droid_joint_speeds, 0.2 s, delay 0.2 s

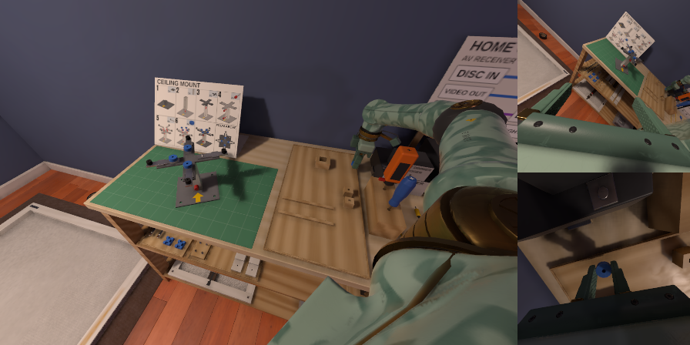R joints 98 82 -120 51 133 -78 -43, 349 -724 44, 1 0 -100, -50 86 -1, 25. L joints -31 45 82 140 -91 96 -30, 292 367 317, 67 -56 -49, -47 -83 32, 110. Torso joints 313. Base. Head -40 43. Camera 140 -53 533, 57 -47 -68, -64 -77 0

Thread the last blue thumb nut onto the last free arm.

[0.02, 0.01, 0.01, 0.02, -0.02, -0.02, 0.02, 1.00, 0.00, 0.00, 0.00, 0.00, 0.00, 0.00, 0.00, 0.00, 0.000, 0.000, 0.000, 0.00, 0.00, 0.00]
